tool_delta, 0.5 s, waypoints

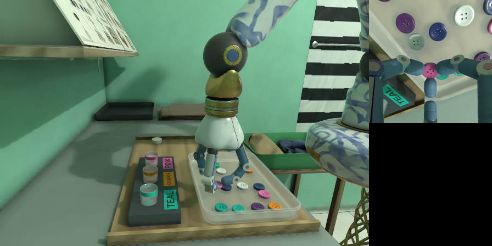R 68 249 404, 0 100 0, 58 0 -82, 19, tips 0 -18 132, 15 8 132, -15 9 132. Base. Camera 1092, 1 28 96, 100 -2 0

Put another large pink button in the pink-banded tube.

R471407466499501516485t500502498i497498498m504498498 B500500500
